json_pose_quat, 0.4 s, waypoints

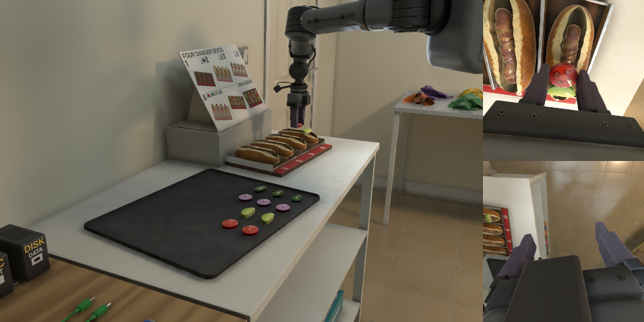R 392 -159 523, 0 0 -100, -50 -87 0, 94. L 582 307 96, 0 0 -100, 63 -78 0, 43. Base. Camera -1037 1004 529, 91 -26 -32, -28 -96 0
{"right": {"position": [0.392, -0.159, 0.523], "rotation": [0.001, 0.966, -0.259, 0.000], "gripper": 0.094}, "left": {"position": [0.582, 0.307, 0.096], "rotation": [0.002, -0.943, -0.333, 0.002], "gripper": 0.043}, "base": [0.000, 0.000, 0.000]}

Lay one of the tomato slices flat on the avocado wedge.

{"right": {"position": [0.391, -0.158, 0.523], "rotation": [0.000, 0.966, -0.259, 0.000]}, "left": {"position": [0.585, 0.305, 0.095], "rotation": [0.001, -0.943, -0.332, 0.000], "gripper": 0.041}}
